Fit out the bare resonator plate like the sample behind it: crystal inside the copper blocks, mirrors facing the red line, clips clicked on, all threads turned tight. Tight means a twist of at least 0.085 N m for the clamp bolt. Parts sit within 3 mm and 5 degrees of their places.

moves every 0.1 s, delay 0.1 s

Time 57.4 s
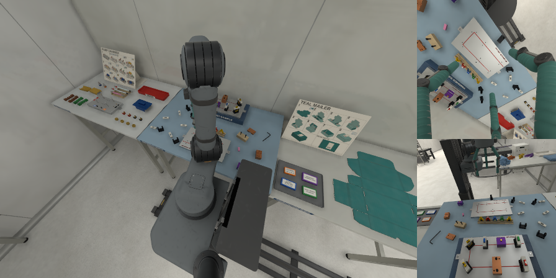C554 R490638384500600499462500407128e497540330

hold
B500500497
B500500489
B501500478
B501500467
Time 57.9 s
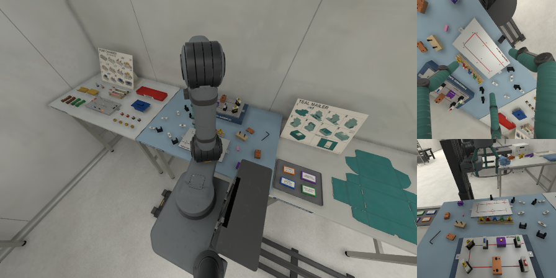C554 R490638384500600499462500407128e497540330

B501500457
B502500448
B502500440
B502500433
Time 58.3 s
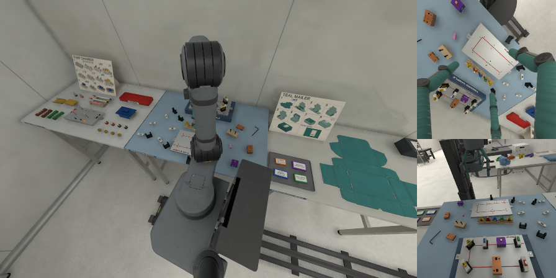C554 R490638384500600499462499407128e496540330

B502501429
B502501426
B503500424
B503501423
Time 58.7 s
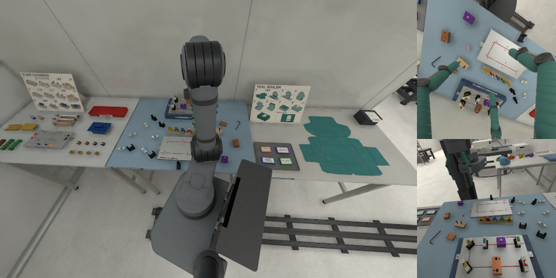C554 R490638384500600499462499407128e496540330

B502501424
B502501428
B502501433
B502501439
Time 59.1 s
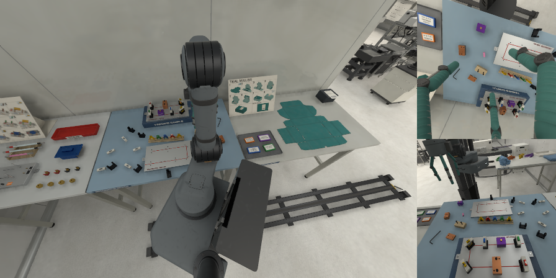C554 R490638384500600499462499407128e496540330

B501501446
B501501455
B501501464
B501500474
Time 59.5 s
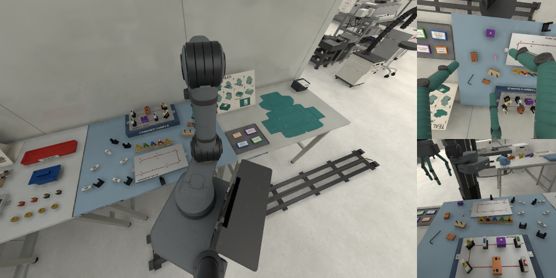C554 R490638384500600499462499407128e496540330

B500500486
hold
hold
hold
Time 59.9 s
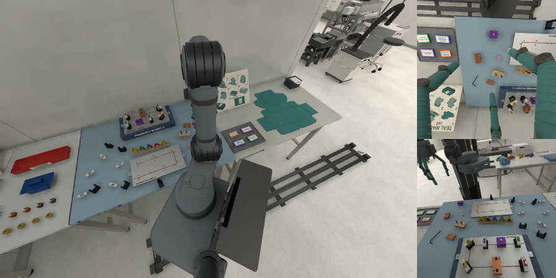C554 R490638384500600499462499407128e497540330

hold
hold
hold
hold
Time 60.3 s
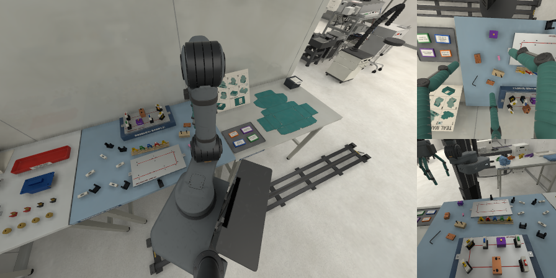C554 R490638384500600499462499407128e497540330

R500502500
R500507500e500507500
R500513500e500514499
R500518500e500519499
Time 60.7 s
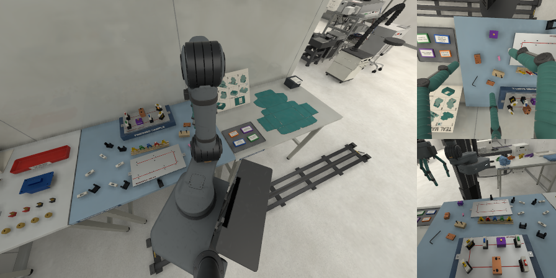C554 R490638384500600499462499407128e497539330

R500522500e500520501
R500525500e500520502
R500523500e500520501
R500521500e500520500
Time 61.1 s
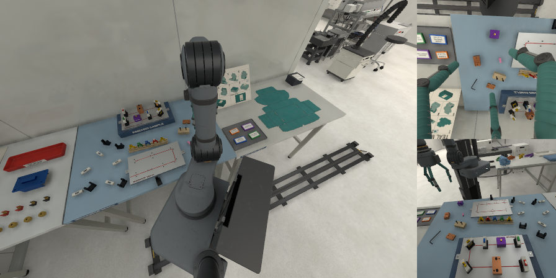C554 R490640384500600499462500407128e497539331

R500521500e500520500
R500519500e500520500
R500519500e500520499
R500520500e500520500
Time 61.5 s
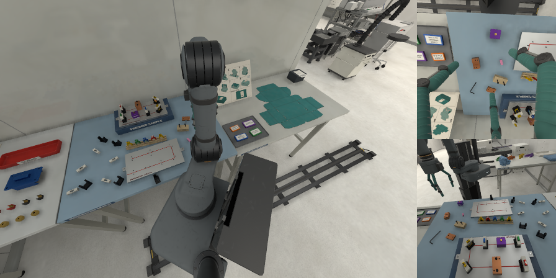C554 R490640384500600499462500407128e497539331

R500519500e500520500
R500519500e500520499
R500520500e500520499
R500521500e500520500
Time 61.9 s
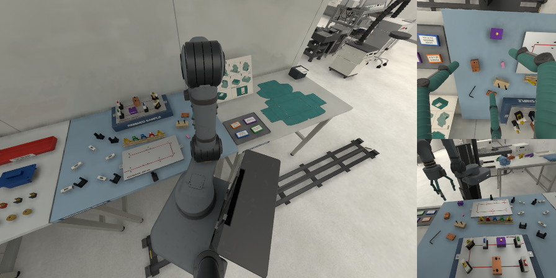C554 R490640384500600499462500407128e497539331

R500520500e500520500
R500520500e500520500
R500519500e500520500
R500519500e500520500
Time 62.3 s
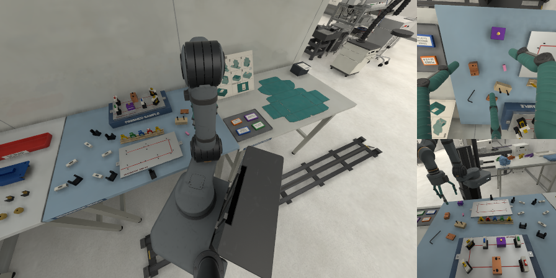C554 R490640384500600499462499407128e497539331

R500517500e500520499
R500513500e501519497
R500507500e501511498
hold
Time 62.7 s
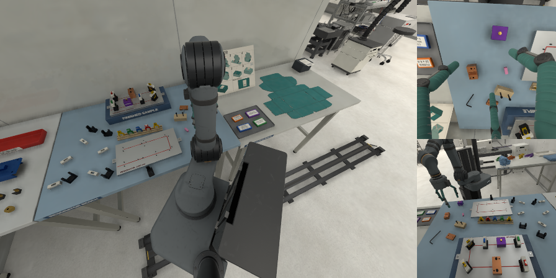C554 R490638384500600499462499407128e497539330

hold
hold
hold
R501499503500495500460
R502497507500488500460
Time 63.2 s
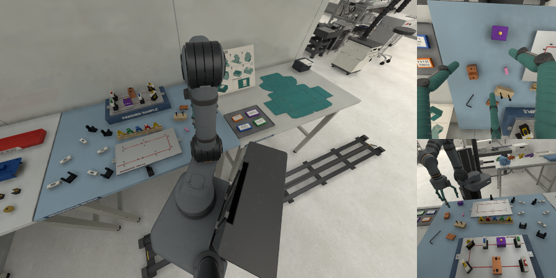C554 R490638384500600499462500407128e497540330

R504499515500477500460
R506503522500467500460
R507509526500460500460
R507514527501457500460
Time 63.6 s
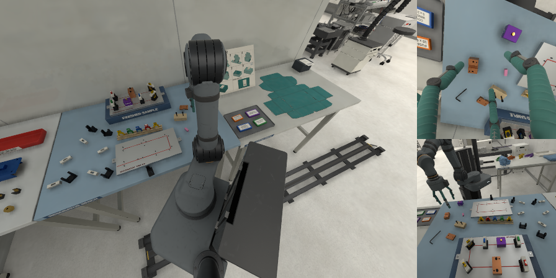C554 R491638391500600499495499400104e499541336

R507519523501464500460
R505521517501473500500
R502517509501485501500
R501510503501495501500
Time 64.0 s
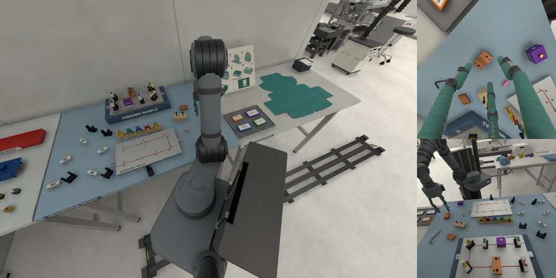C554 R494646400500600499548499412068e500545348

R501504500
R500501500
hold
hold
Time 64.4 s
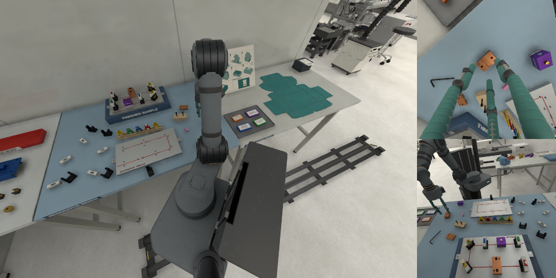C554 R494649401500600499552500415055e501546349

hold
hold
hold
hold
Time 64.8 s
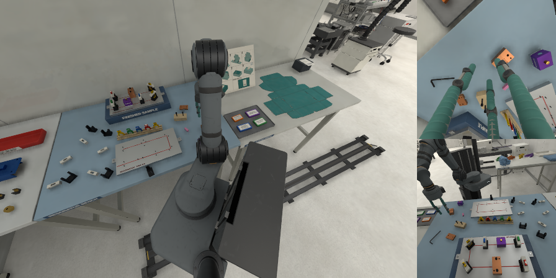C554 R494649401500600500552500415055e501546349

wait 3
R499499493501498499500
R498497484501496499500
R497500474500493500500
R497504469500492500500
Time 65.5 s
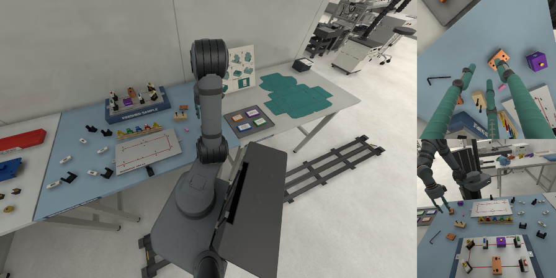C554 R494648396500600501556500417055e501544345

R498506477500494500500
R499506488499497500500
R500504496499499500500
hold
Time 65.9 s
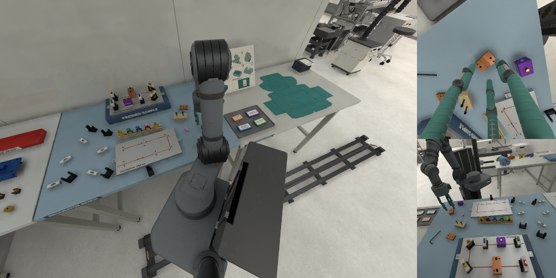C554 R493650388500600501562500422055e501542339

hold
hold
hold
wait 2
R505506500
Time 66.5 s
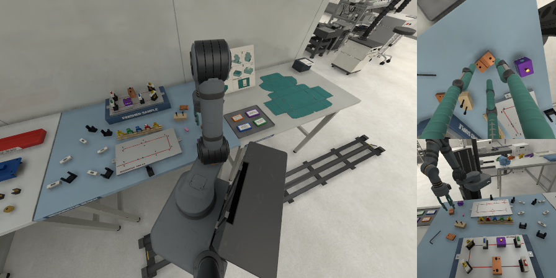C554 R493650388500600501562500422055e501542339

R509513499
R509520500
R505524500
R502519500
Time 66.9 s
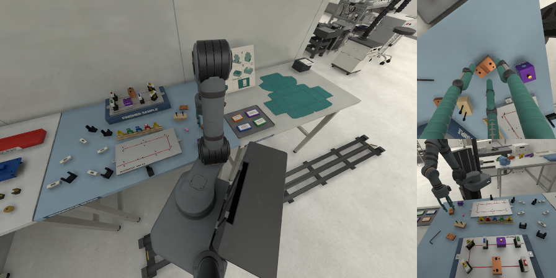C554 R496656388500600500562500422055e502543342

R501511500
R500505500
hold
hold
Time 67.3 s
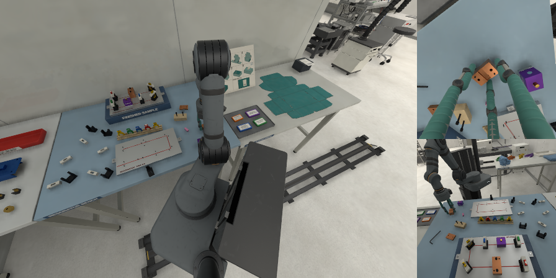C554 R496662388500600500562500422055e502545346

hold
R500500500500500500479
hold
R500500500
hold
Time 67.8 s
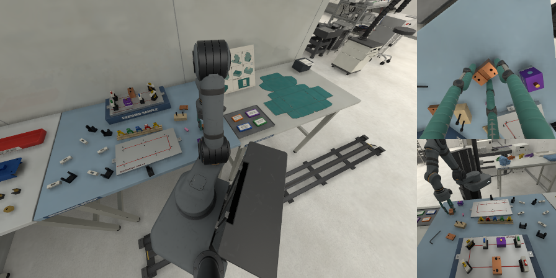C554 R496662388500600500562500422050e502545346

hold
hold
hold
hold
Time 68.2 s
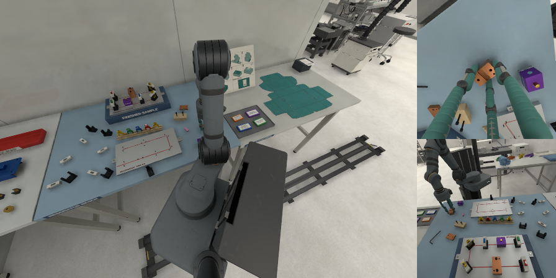C554 R496662388500600500562500422043e502545346

R500499500
R498494499500501500500
R493488498
R479483494500502500500
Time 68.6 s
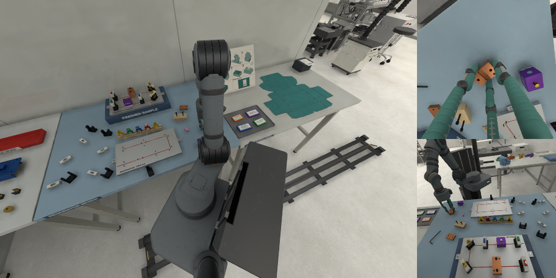C554 R496661387500600500562500421043e502545345

R463481489500503500500
R449485484500504500500
R441489481499505500500
R439492481499505501500
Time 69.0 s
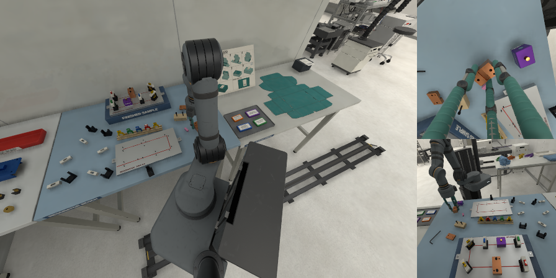C554 R481654383501600501558500418043e495542338

R439494481500505501500
R439496481500505501500
R438497481499505501500
R438498481499505501500
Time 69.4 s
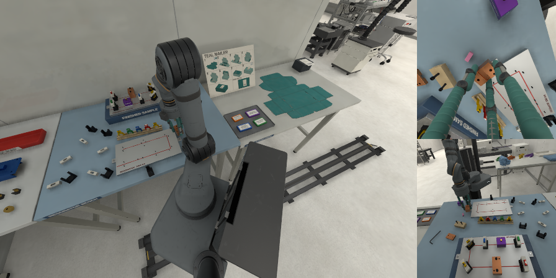C554 R454652374501600501551500414043e481541335

R439499481500505501500
R440500482500505501500
R443501483500505501500
R452502486500504501500
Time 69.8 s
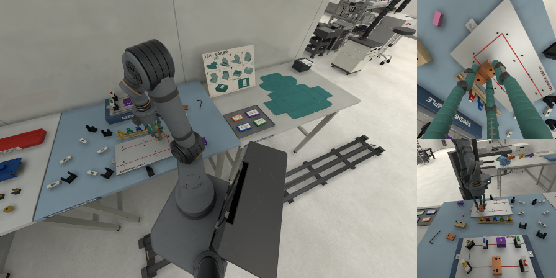C554 R427652366501600500544499410043e464543335

R464502489500503501500
R479502494
R490502498
R497501500
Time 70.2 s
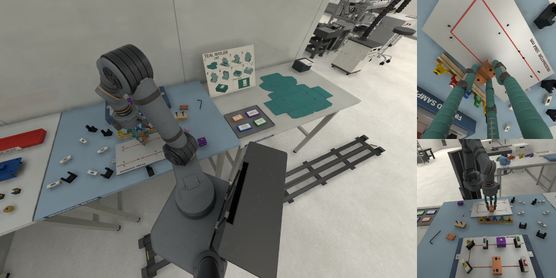C554 R410654360502600500539499408043e452545335

R500499500500500501500
hold
hold
hold
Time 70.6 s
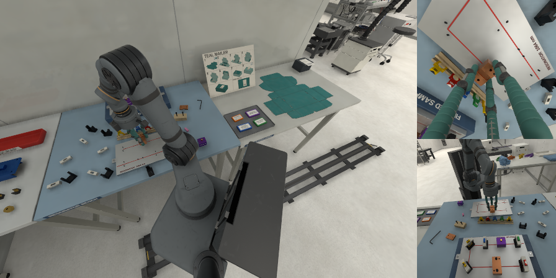C554 R409654360500600500539500408043e451545335

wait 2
R500499499
R500500498
R500501498501500500500
R500502498
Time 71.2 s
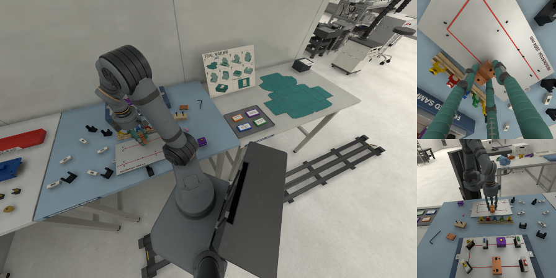C554 R409655359500600500539500408043e451545335

R500503498
R500503499
R500503500
R500503500
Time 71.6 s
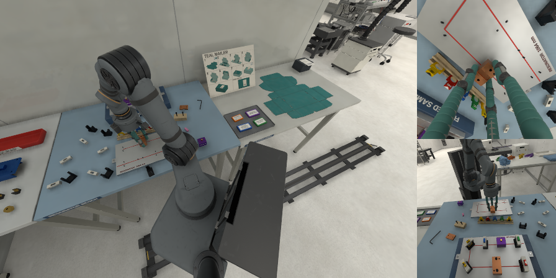C554 R409657359500600500539500408043e450545335

R500503500
R500503500
R500502500
hold
